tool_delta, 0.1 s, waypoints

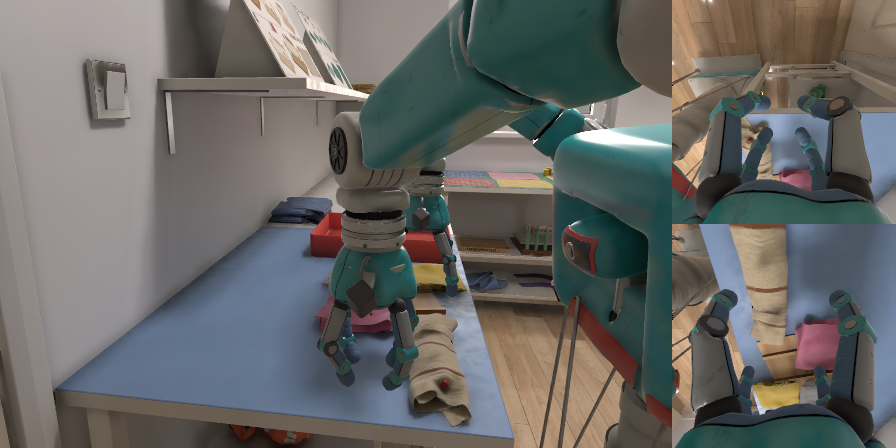R 126 248 674, -1 100 0, -56 0 83, 121, tips 0 -68 124, 67 0 125, 0 67 125, -66 0 125. L 36 251 421, 1 100 -1, -82 0 -57, 43, tips 0 29 123, 28 0 123, 0 -28 123, -28 0 123. Base. Camera 371, 0 24 97, 100 0 0

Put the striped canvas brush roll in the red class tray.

R503478510500500499495t500504501i495500501m500495500r504500501 L501500500500500499501t500501500i500500500m500499500r500500500 B500500500
